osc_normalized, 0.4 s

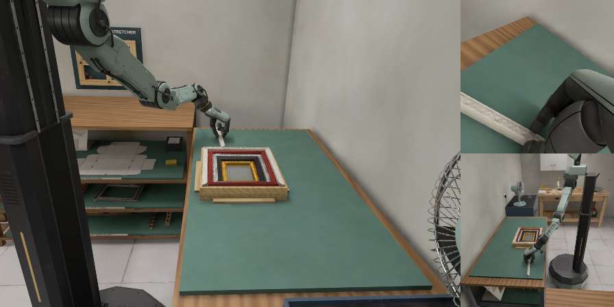R 342 708 38, 1 9 -100, 98 21 3, 2, tips 20 41 148, 22 72 150, 8 52 80, -13 49 71. Base. Camera 570 -830 614, -10 91 -40, 99 13 4

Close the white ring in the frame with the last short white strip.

[0.000, 0.002, 0.175, 0.000, 0.000, 0.000, 1.00, 0.000, 0.000, 0.000, 0.000, 0.000, 0.000, 0.000, 0.007, -0.020, 0.000, 0.006, -0.020, 0.000, 0.000, 0.000]
